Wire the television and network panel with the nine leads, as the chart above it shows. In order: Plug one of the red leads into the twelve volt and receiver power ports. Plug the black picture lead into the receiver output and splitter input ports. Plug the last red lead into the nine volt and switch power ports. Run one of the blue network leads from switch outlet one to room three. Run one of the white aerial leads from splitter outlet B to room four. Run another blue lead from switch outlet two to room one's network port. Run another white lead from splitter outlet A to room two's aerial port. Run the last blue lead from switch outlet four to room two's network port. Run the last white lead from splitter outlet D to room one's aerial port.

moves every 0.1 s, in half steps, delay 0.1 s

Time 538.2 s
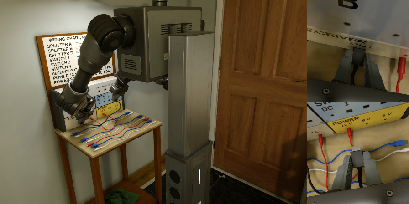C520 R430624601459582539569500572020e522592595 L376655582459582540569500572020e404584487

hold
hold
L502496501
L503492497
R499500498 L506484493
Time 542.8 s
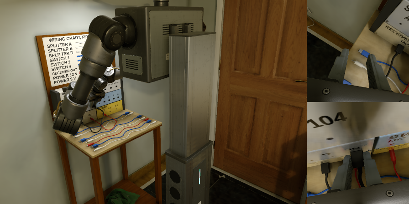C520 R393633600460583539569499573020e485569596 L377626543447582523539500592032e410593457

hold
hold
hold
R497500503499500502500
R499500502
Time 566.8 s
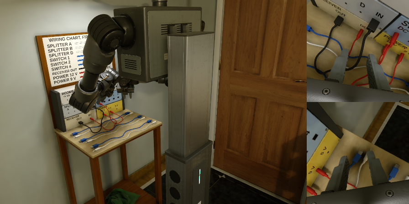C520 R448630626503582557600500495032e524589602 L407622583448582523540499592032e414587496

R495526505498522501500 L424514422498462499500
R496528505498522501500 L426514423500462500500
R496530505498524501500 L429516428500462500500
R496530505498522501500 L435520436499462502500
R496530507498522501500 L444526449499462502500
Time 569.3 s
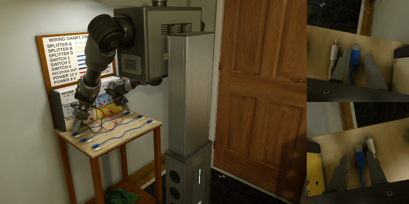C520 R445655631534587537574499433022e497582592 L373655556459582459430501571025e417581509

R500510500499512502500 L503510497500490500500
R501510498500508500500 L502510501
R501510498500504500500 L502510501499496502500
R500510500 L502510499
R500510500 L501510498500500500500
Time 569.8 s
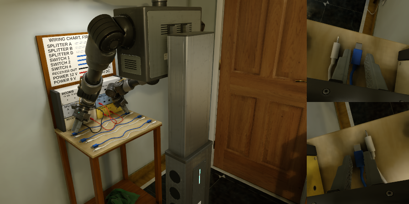C520 R445658631536587534569500428021e493580590 L374658555461582457426500567025e419579513

R500510500 L500510500
R500510500 L499510502
R500510500 L502510501
R500510500 L500510500
hold
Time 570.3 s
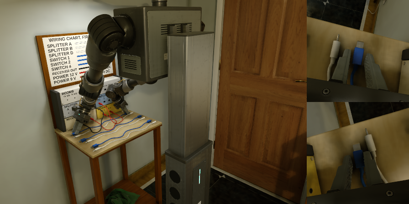C520 R445661631536587534569500428021e491579589 L374660555461582457426500567025e420578516

hold
Le507500504
hold
hold
hold
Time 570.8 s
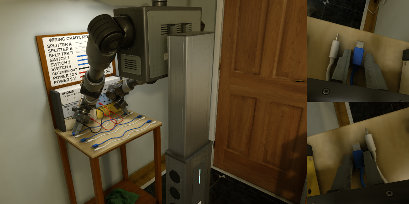C520 R445661631536587534569500428021e490578589 L374661555461582457426500567025e422577517

R500500500500500500479 L500500500500500500475
hold
hold
hold
hold
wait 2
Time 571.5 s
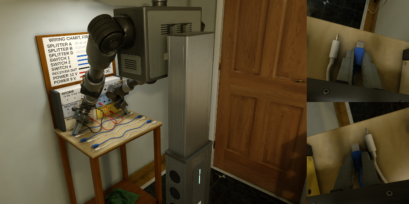C520 R445661631536587534569500428015e490578589 L374661555461582457426500567015e422577518

hold
R501494498 L502494499
R503486497 L503486497
R508476494500496500500 L504476493500504500500
R513468491500490500500 L506464485500510500500
R523458486500482500500 L518456474500516500500
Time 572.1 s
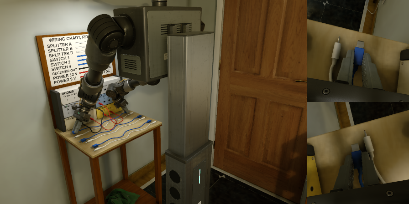C520 R445658630535587535570500429015e494581590 L374657555461582458427500569015e420580512

R534454476501476498500 L527452464500524500500
R547458466501470498500 L538458453498530499500
R554466455500466500500 L547466445498534499500
R563476445500464500500 L559476440498536499500
R567482438501462498500 L566482438498536499500
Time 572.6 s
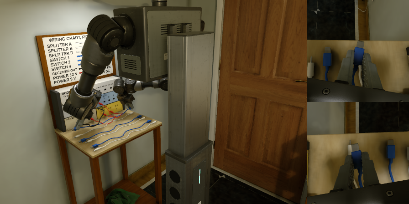C520 R456647621524587543586501449015e517592593 L384646544451582470447500585015e412589487

R566486438501462498500e592518505 L562484443498536499500
R556484443499464498500e581510508 L555482453500536500500
R535476458499464498500 L539474474500536500500
R511464474500462500500 L519462497498538499500
R487452496500462500500 L500450523498538499500
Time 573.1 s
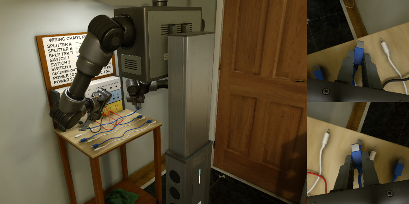C520 R469641607509587549598500481015e539596595 L397640532444582487478500597015e406590466

R468444512500464500500 L490446543500536500500
R465436529502466499500 L493450560500534500500
R473434542502468501500 L505458572500534500500e497494539
R487434559504472501500 L522468583500534500500e504496551
R503434569506474502500 L536478591500534500500
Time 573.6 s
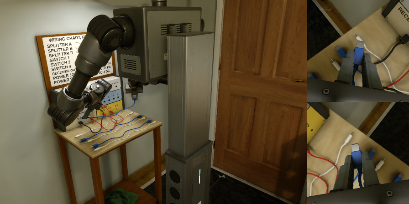C520 R462626614494587550599500512015e540595596 L397628546443582505510501600015e403588469

R513434580508476502500 L547486597500534500500
R518436582508478502500 L551490600502532501500
R518442576508482502500 L551492600502532501500
R514450562508484502500 L549492597500532500500
R510462546506488502500 L551492598500532500500
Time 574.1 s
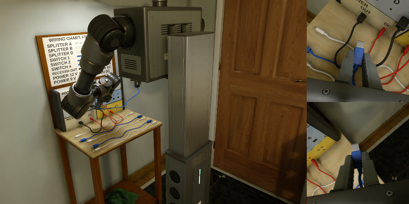C520 R466609634482584552595501531015e545596595 L410625572446582521538501592015e409588487

R506476529504492499500 L553492598502532499500
R504488514 L549492597502532499500
L546496594500530500500
L532504586500526500500
L514514575501520498500
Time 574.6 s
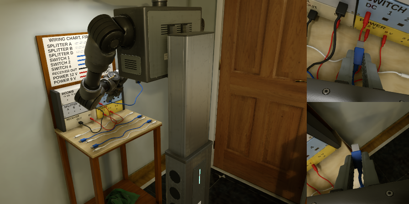C520 R467605639480582553593500536015e545596594 L422624597454582535562502578015e419585504

R498500499 L491524562502512499500
L473532551502506501500
L466536540e507484525
L466534532501502498500
L476524520
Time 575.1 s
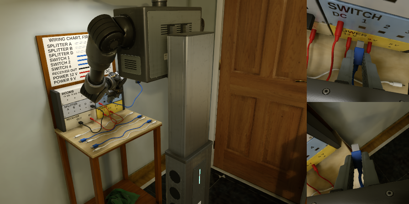C520 R467605639480582553593500536015e545596594 L419631612458582539569501573015e423580515

L482514512
L491508504
hold
hold
hold
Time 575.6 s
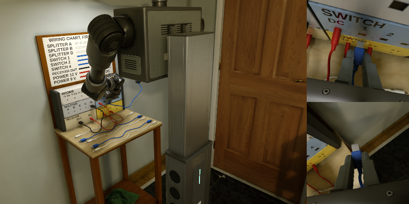C520 R467605639480582553593500536015e545596594 L415634614458582539569501572015e424578517

L500500500
L498498501
L495498505
L492498506502500501500
L492498506
L492500506
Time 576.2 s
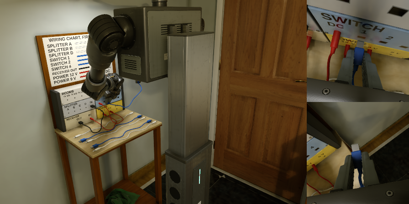C520 R467605639480582553593500536015e545596594 L414634615458582540569500573015e424578518

L492500506
L492500506
L491498508
L491498508
L491498508
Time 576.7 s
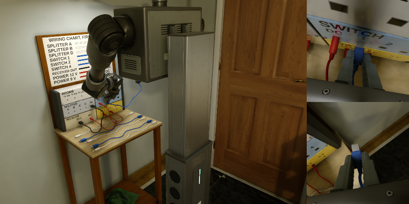C520 R467605639480582553593500536015e545596594 L413634617458582539569500572015e424577519

L489498509
L488498511
L488498511
L486498513
L484500514
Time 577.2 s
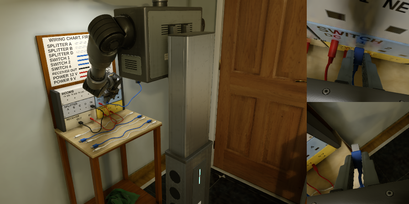C520 R467605639479582553593500536015e545596594 L412634618459582539569500572015e425575521

L481500515
L484498514
L479498517
L476498520
L495504505500500500500
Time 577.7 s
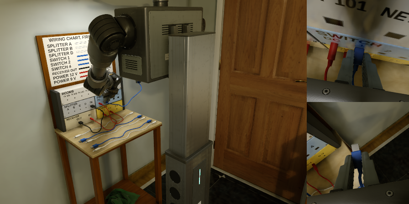C520 R467604638479582553593500536015e545596594 L411634619459583538569501572015e425574523

L495502505503498503500
hold
L495502505502500501500
hold
hold
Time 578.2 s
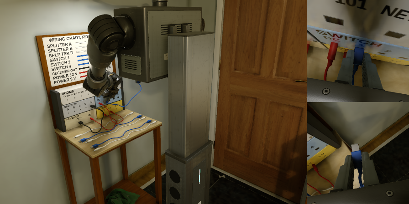C520 R467605639480582553593500536015e545596595 L411634619458582539569501572015e425574522

L496498501502500501500
L498498499
hold
L498498499501498502500
hold
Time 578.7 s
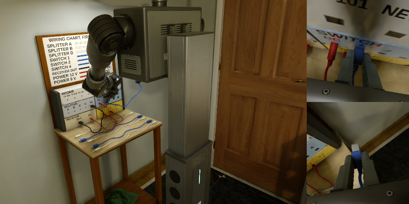C520 R467605639480582553593500536015e545596594 L411634619458582539569500572015e424575521

hold
L498498499500500500512
hold
hold
hold
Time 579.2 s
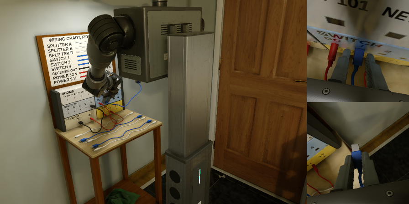C520 R467605639480582553593500536015e545596594 L411634619458582539569501573027e424575521

L502500499
L503494497
R499500498 L505486495
R492498491500496500500 L512472489
R482498484498492499500 L522460479
R465498471496484499500 L538452463
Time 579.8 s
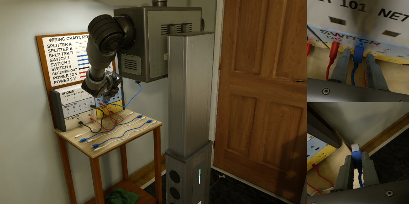C520 R466605639479582553593500537015e544596594 L412631617458582539569501573027e423575520

R450498457497478497500 L545456450
R436496447497472497500 L543468437500496500500
R428496440495470496500 L531484426500490500500
R424498439495468496500 L504500420500484500500
R427500444495468496500 L476508416500478500500
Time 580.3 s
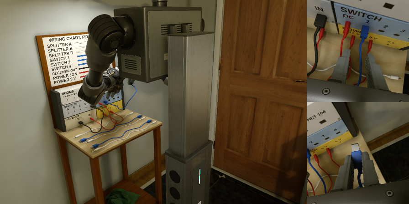C520 R452605627471585545583499555015e532598587 L422621604457581538567500575027e421583509

R431506458494474498500 L450516413500474500500
R436512478496480499500 L437520414499470498500
R444520501498486499500 L436518419499472498500
R451526519 L446514433500476500500
R460526530 L462512452499482502500
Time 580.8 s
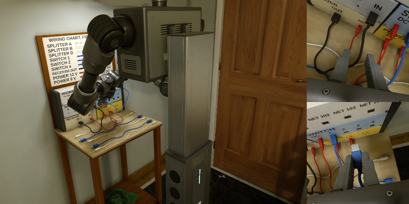C520 R435607619465587535570500572015e519597581 L410624582450582528548499588027e413588493

R468524531 L475508470500488500500
R478518525 L489504487
R485510517
R494504507 L501500498
R499502502
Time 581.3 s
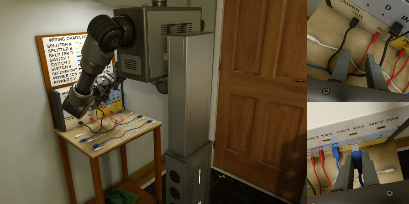C520 R427613626464587534569500572015e514595585 L404626574448582524540499592027e410588487

hold
hold
R499500502
R496500505500498500500
R493498509
R491498508
